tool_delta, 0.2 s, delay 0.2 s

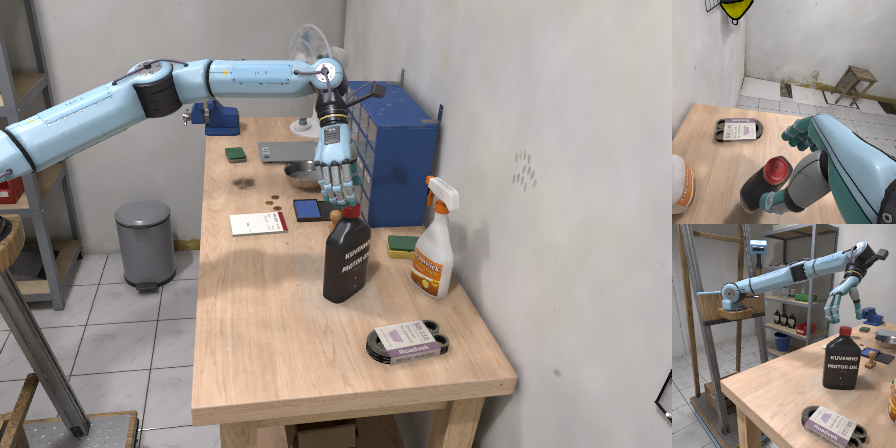R 67 509 1028, 33 94 -3, -19 4 -98, 77, tips 15 0 124, 21 93 125, 4 92 125, -12 92 122, -28 93 108. Camera 1649, 3 50 87, 100 -6 0

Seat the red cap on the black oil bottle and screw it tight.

R495509414513499467498t500501500i500499501m500501500r500500500l500500500
